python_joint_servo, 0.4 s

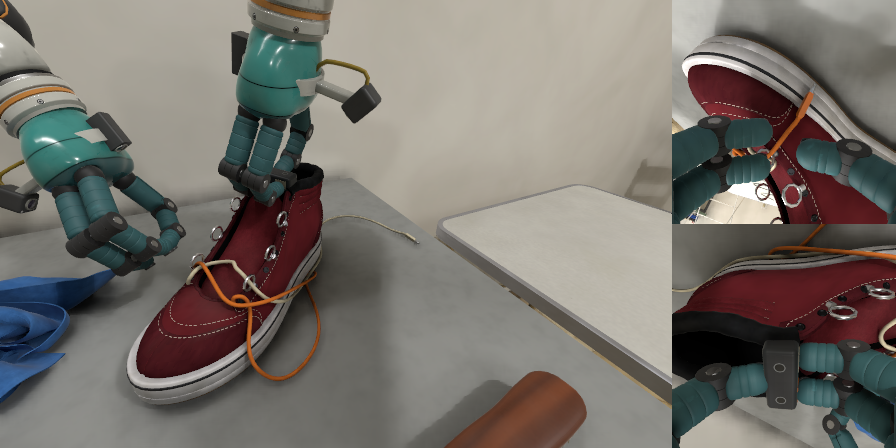R joints 88 40 -73 98 74 -75 -70, 502 -14 937, 26 17 -95, -83 55 -13, 13, tips 0 -16 129, 12 15 130, -12 14 131. L joints 84 50 -85 78 129 -68 -150, 464 95 886, -31 -49 -81, 95 -11 -29, 14, tips 0 16 129, 12 -15 131, -12 -15 130. Torso joints 481. Base. Head -12 30. Camera 197 -19 1061, 85 -18 -50, -21 -98 0
right.servo_j([1.530, 0.703, -1.269, 1.713, 1.286, -1.302, -1.223])
right.gripper.move(0.013)
right.move_thumb(0.000, -0.016, 0.129)
right.move_index(0.012, 0.015, 0.130)
right.move_middle(-0.012, 0.014, 0.131)
left.servo_j([1.468, 0.873, -1.489, 1.354, 2.245, -1.195, -2.620])
left.gripper.move(0.014)
left.move_thumb(0.000, 0.016, 0.129)
left.move_index(0.012, -0.015, 0.131)
left.move_middle(-0.012, -0.015, 0.130)
torso.move(0.481)
base.move(0.000, 0.000, 0.000)
head.move(-0.209, 0.526)

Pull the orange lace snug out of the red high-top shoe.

right.servo_j([1.392, 0.904, -1.231, 1.959, 1.139, -1.092, -1.142])
right.gripper.move(0.000)
right.move_thumb(0.000, 0.001, 0.116)
right.move_index(0.012, -0.002, 0.121)
right.move_middle(-0.012, -0.003, 0.120)
left.servo_j([1.466, 0.870, -1.490, 1.350, 2.246, -1.196, -2.621])
left.gripper.move(0.013)
